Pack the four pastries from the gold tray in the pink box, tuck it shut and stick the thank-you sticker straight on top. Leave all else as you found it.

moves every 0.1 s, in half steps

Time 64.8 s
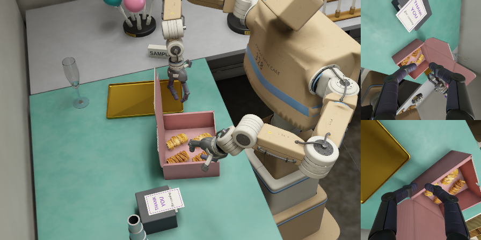C547 R471872625500598479576486436014t500485645i500516646e475784692 L491832519457578545422442525025t500525646i500483647e573784474

R468518550492484500500t500501500i500498500 L465544508517474479500t500493497i500514495
R463520547492486500500t500499501i500501501 L467546507516474477500t500496500i500501500
R463520546494486502500i500500501 L467546507516474477500t500492498i500510496
R463516539497488503500t500499500i500501500 L467546509516474477500t500499501i500494502
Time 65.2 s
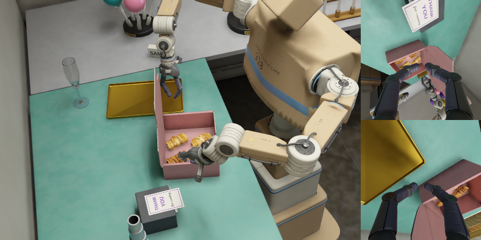C547 R464877636503596473582483446013t500485646i500515646e480788702 L483842521462579548410455502010t500517645i500490645e563788479

R469512529497490505500 L469544509517472479500t500500501
R484506517e501498504 L473544507515472479500
L475542507514474477500
R504496499500500500500 L479536506513476480500
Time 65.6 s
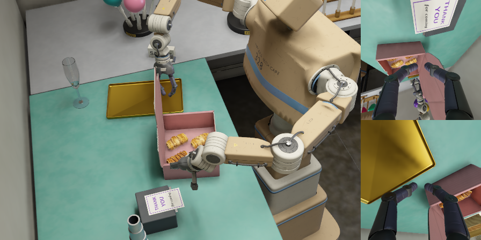C547 R458879641502596472586483451014t500484646i500515646e481788704 L475854523466579551406475476013t500516646i500486646e554793486

L483530507510478485500
L492516502506488492500
L500502500501496498500
hold
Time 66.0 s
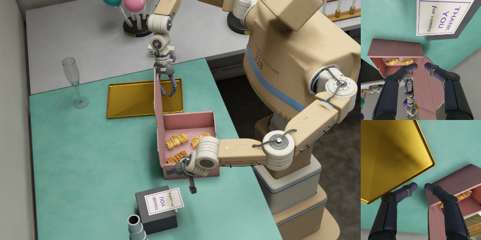C547 R458880641503596471586483451014t500484646i500515646e481788704 L472858524467579552407484466014t500516646i500485647e550795490

hold
hold
hold
R503496497 L508496500
R505496495
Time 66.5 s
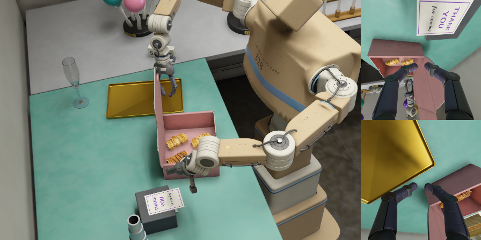C547 R458879641503596471586483451014t500484646i500515646e481788704 L472858524467579551407484466014t500516646i500485647e550795490

hold
hold
hold
hold
B500506494
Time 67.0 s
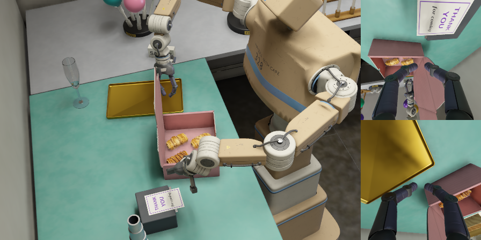C547 R458879641503596471585483451014t500484646i500515646e481788704 L472858524467579551407484466014t500516646i500485647e551795489

B500519482
R505496496 B500534468
B501546456
B502553450
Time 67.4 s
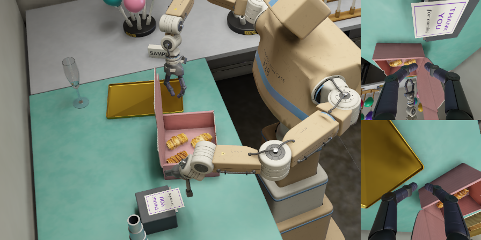C547 R470879638500596471580483442014t500484646i500515646e495788700 L471858520473579554404484476014t500516646i500485647e547795480

B502557446
B502553449
B501545458
L502496508 B500533469
